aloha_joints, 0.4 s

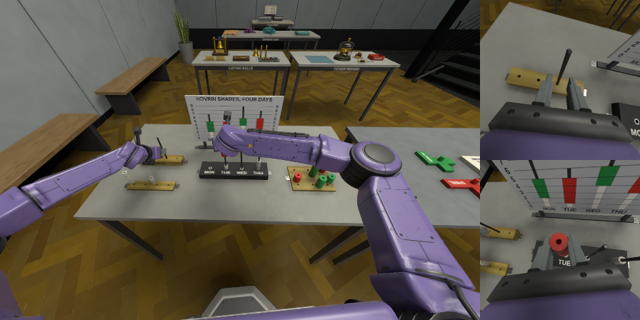R joints 96 19 85 92 28 80 49, 634 22 182, 73 13 -67, 18 -98 0, 31. L joints 93 59 75 91 42 43 41, 698 322 104, 77 -4 -63, -5 -100 0, 29. Torso joints 712. Base. Head -4 46. Camera 130 -6 609, 69 -5 -72, -8 -100 0
[1.624, 1.025, 1.303, 1.590, 0.726, 0.743, 0.718, 0.31, 1.678, 0.339, 1.489, 1.602, 0.495, 1.394, 0.859, 0.33, 0.712, 0.000, 0.000, 0.000, -0.077, 0.805]

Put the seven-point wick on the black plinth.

[1.567, 0.933, 1.302, 1.449, 0.750, 0.665, 0.731, 0.31, 1.569, 0.332, 1.434, 1.595, 0.384, 1.321, 0.959, 0.21, 0.713, 0.000, 0.000, 0.000, -0.076, 0.805]
